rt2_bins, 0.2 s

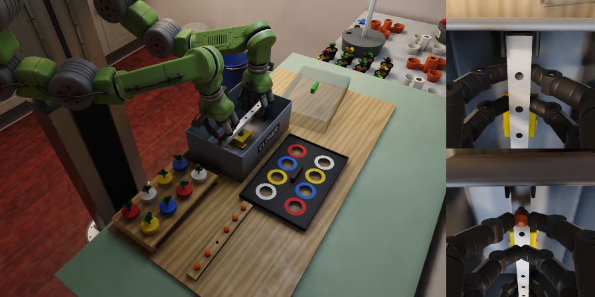R 426 109 125, 4 22 -97, -100 0 -4, 9, tips 18 -11 146, 18 13 146, -18 5 145, -18 -5 145. L 428 287 87, 0 0 -100, 100 -2 0, 13, tips 19 13 145, 18 -16 145, -18 -15 146, -18 14 145. Base. Camera 857 -464 774, -43 56 -71, 82 58 -3

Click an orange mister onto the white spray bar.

0 128 128 126 128 128 128 255 128 137 118 128 118 113 128 118 113 128 137 113 129 128 127 128 128 128 255 128 128 128 128 128 128 128 128 128 128 127 128 128 128 128
